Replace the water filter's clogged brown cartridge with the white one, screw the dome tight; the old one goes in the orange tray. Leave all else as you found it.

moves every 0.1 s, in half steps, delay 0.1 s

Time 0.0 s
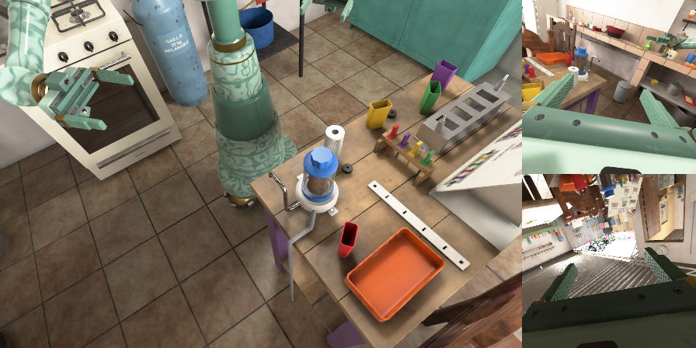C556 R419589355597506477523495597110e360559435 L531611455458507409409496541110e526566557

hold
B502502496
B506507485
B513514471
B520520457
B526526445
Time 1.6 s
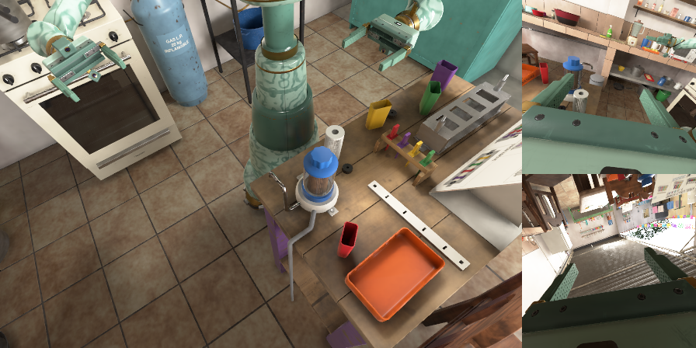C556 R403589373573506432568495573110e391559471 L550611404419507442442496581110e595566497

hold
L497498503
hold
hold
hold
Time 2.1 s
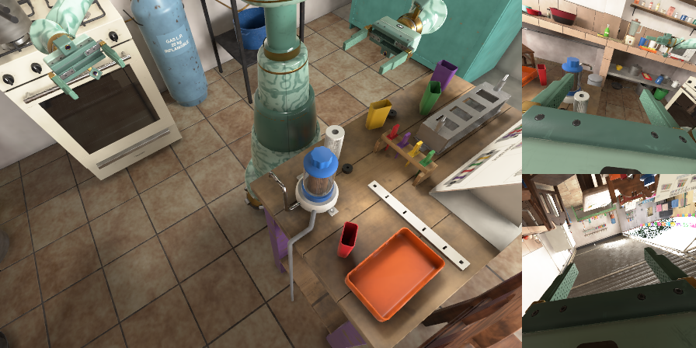C556 R402589374572506430570495571110e393559473 L550611402418507444443496582110e598566492

hold
hold
hold
hold
hold
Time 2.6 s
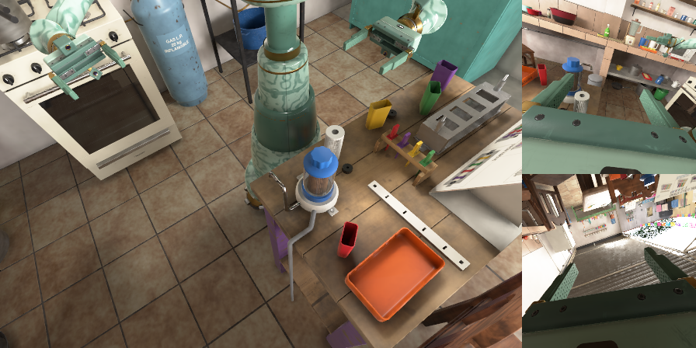C556 R402589374572506431570495571110e393559473 L550611402418507444443496582110e598566492

hold
hold
R500498500
R500498500e497508505 L500498500e504506505
Re496512508 Le507510508
Re494516508 Le508514510
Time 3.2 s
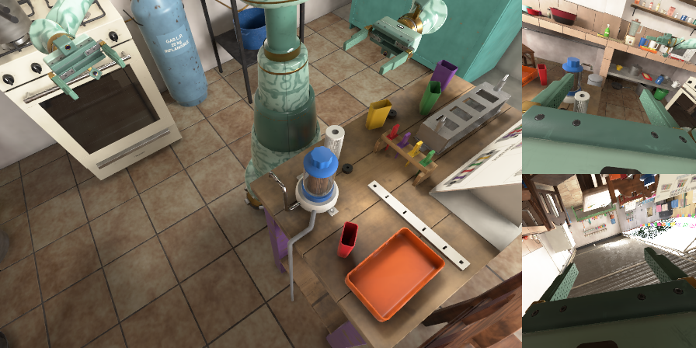C556 R402589374572506431570495571110e393559473 L550611402418507444443496582110e598566493

Re494516508 Le508514510
Re495518510 Le510516509
Re495520510 Le510516511
R500498500e495522510 Le512518511
Re493524511 L501498502e513520513
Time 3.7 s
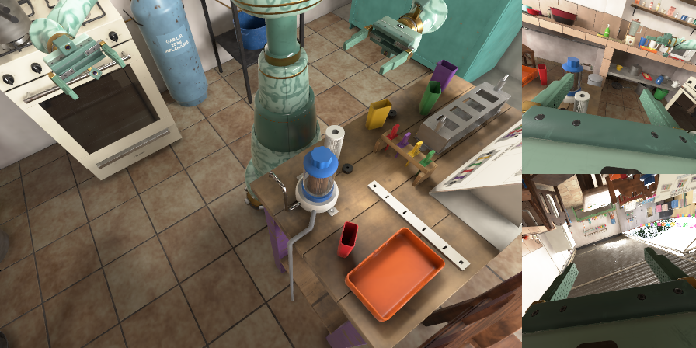C556 R402589374572506431570495572110e392564476 L550611402418508444443496582110e601570495

Re493526511 Le513522513
R500498500e493528511 Le515524512
Re493530511 Le514526510
Re492530509 L500498500e516526509
Re492530509 Le516526509
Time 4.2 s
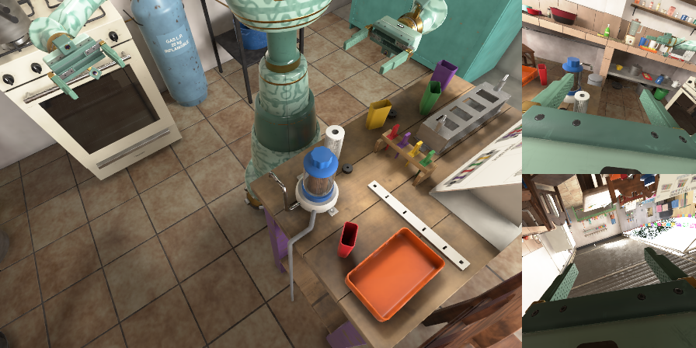C556 R402588374572506431570494572110e390571478 L550610402418508444443496582110e604576498

R498498501e492530507 Le515526508
Re492530507 Le515524508
Re492530507 Le515524506
R499498498e493530504 Le515524506
Re493530504 Le515524506
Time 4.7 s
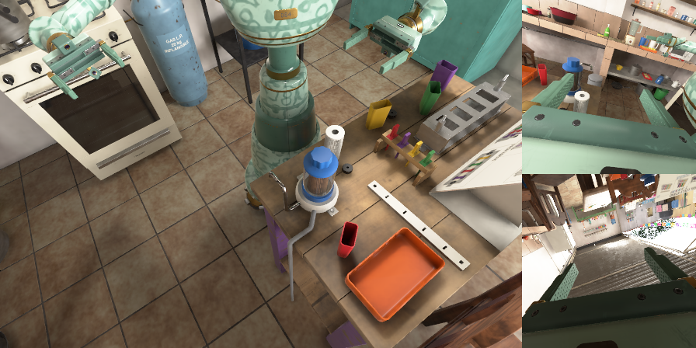C556 R402588374572506431570494572110e387579480 L550610402418508444443496582110e609582500

Re493530504 Le515524506
R500500500e493530504 L499498503e516522503
Re493530504 Le516522503
Re494530502 Le515524501
Re494530502 L500500500e513522502
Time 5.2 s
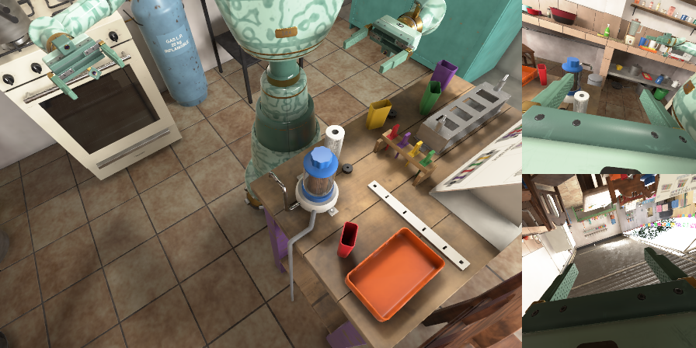C556 R402588374572506431570494572110e385586481 L550610402418508444443496582110e613588501

Re494528502 Le513522500
R500500500e494528500 Le513520500
Re496530499 Le513520500
Re496526499 Le511518501
Re496520499 L500500500e508514499
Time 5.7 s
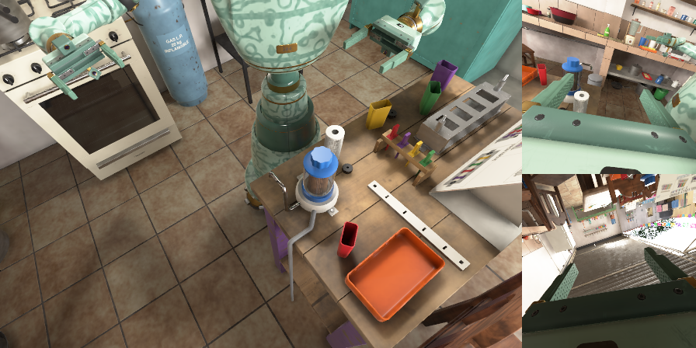C556 R402588374572506431569494572110e384594481 L550610402418508444443496582110e617593501

R500500500e497516499 Le506512500
Re500514500 Le504510501
hold
Re500508500 L500502500e502506499
R500502500 Le502506499
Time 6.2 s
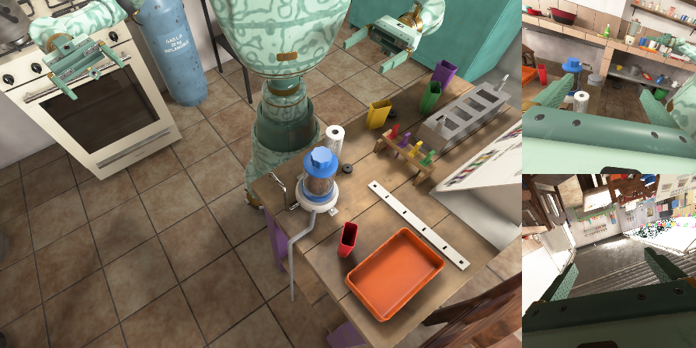C556 R402588374572506431569494572110e383598481 L550610402418508444443496582110e619596501

R500502500500502500500
hold
hold
hold
L500500500
R508500497503498495500 L500500494500502500472
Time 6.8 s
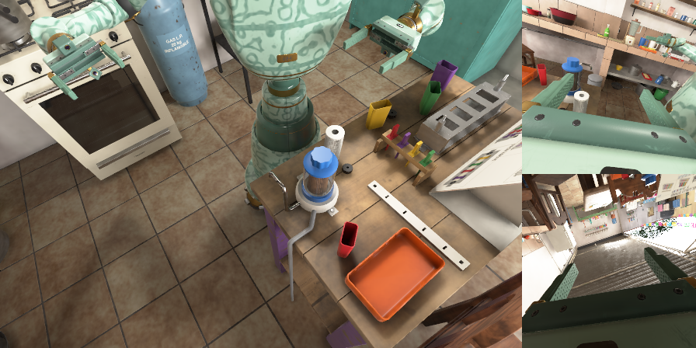C556 R402589374571506430570494571110e383599481 L550611402418508444443496582110e619597501

R532500494514492480500 L499496477496506495500
R559500486532486464500 L495496453496510489500
R588502479550480449500 L493502429499514479500
R604504476562476441500 L493506416505514471500
R607506479569474447500e466472444 L496512413512508466500e556456359
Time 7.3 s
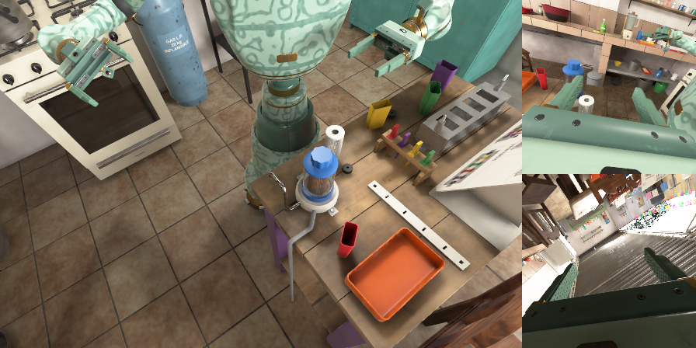C556 R413589371579502438558463573110e381598476 L548610393415513450449502586082e627596485

R601506481572472457500e460456431 L499518416518500465500e524482382
R602508483579472465500e456440414 L500526413524490464500e501504392
R604512482584472474500 L504532412526482466500
R587514483574476488500 L505526433521482476500
R566512488560484497500 L504516461514488485500
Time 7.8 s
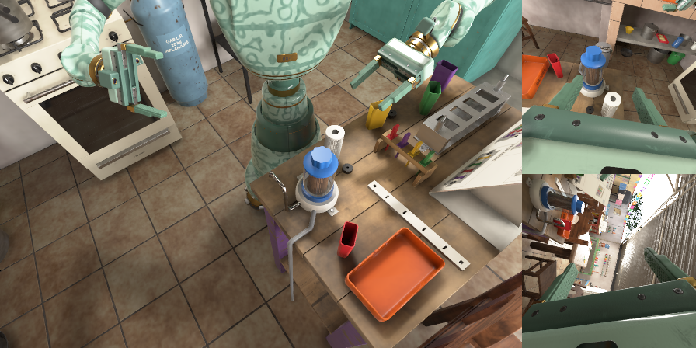C556 R441591365592503462517408534110e370586456 L547616370424546454449502586082e633594453

R555510494551488502500e497466434 L501510478509490490500
R554510492551488506500e511508439 L501508485508492493500
R563512487559488512500e527540430 L501504491
R573514484566490516500e540556419 L501502496501498497500
R581518483573494524500e554554404
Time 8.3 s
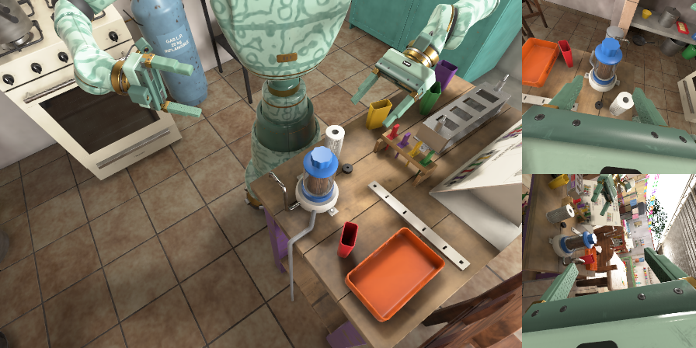C556 R457594362596520480517403485110e371582437 L548619363433557453442499582082e630596445

R588522481580500532500e565532387
R596522478584508541500e574506376
R596524478582518548500e582486373
R592526478575528555500e589474381
R587526477569536559500
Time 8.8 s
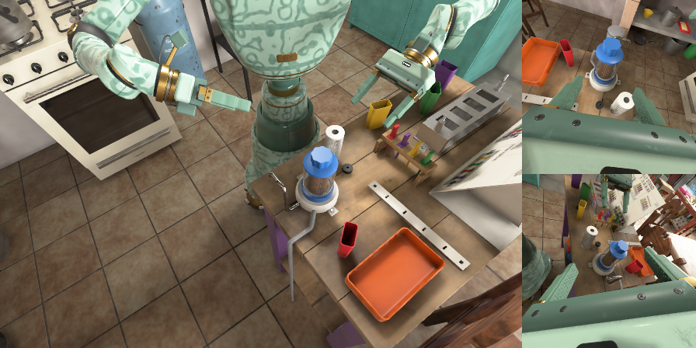C556 R481601356585552504537446425110e388588407 L548619363433557452442500581082e630596445

R583524476560546564500
R579524478548552566500
R576524476538560568500
R574524475525566568500
R569522474512570568500
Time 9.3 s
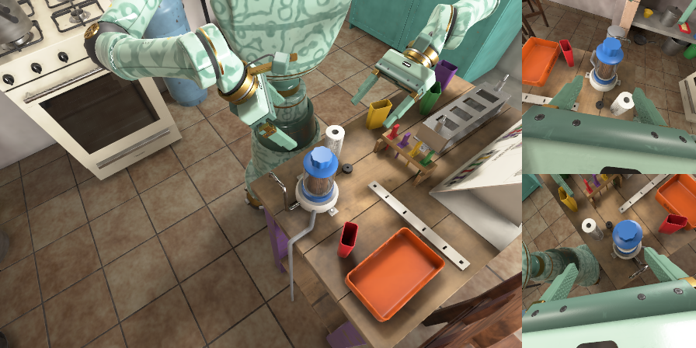C556 R503608349549586513509510401110e417576381 L548619363433557452442500581082e630596445

R566520476503574565500
R554516480495568553500
R542512486491552537500
R523506492494532521500
R508502499496514508500 L498498501
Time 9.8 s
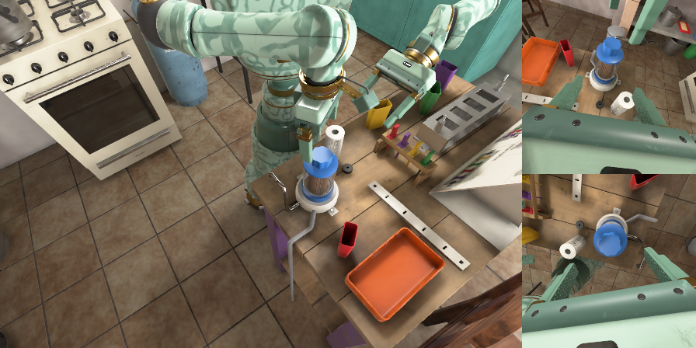C556 R518612343504600501447503416110e452562375 L548619363433557452442500581082e630596445

hold
hold
hold
R500522500502498499460
R499544498502498499460
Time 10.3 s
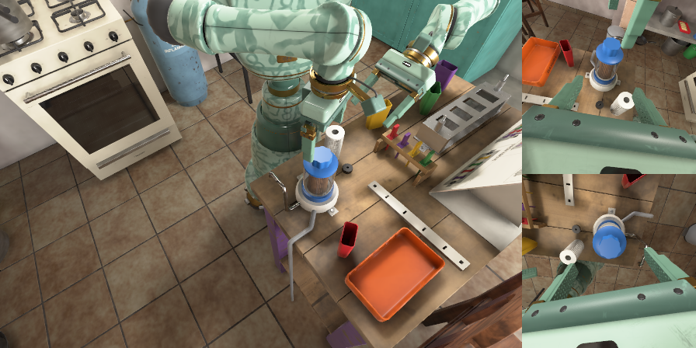C556 R519613343500600499441499419110e455561375 L548619363433557452442500581082e630596445

R499556498500498500470
R500556500500498500500
R501550502500498500500
R500538500
R500520500
